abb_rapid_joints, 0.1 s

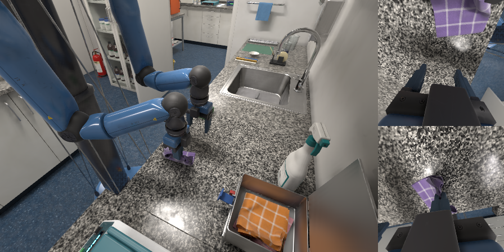R joints -24 4 106 0 -110 32, 422 -62 71, 0 0 -100, -13 -99 0, 4. L joints -18 6 108 0 -113 -80, 445 97 91, 2 0 -100, -99 13 -2, 71. Torso joints 815. Base. Camera 614 -431 580, -28 70 -66, 93 38 1
T_ROB_R: MoveAbsJ [-24.2,4.2,105.7,0.0,-109.9,31.8], vmax, fine, tool0;
T_ROB_R: g_MoveTo 3.9;
T_ROB_L: MoveAbsJ [-18.2,5.9,107.5,-0.5,-112.6,-79.6], vmax, fine, tool0;
T_ROB_L: g_MoveTo 71.2;
Set_torso [815.3];
Set_base [0.0,0.0,0.0];

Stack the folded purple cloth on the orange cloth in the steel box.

T_ROB_R: MoveAbsJ [-24.6,4.5,107.3,-0.7,-110.6,31.8], vmax, fine, tool0;
T_ROB_R: g_MoveTo 0.0;
Set_base [0.1,0.0,0.0];
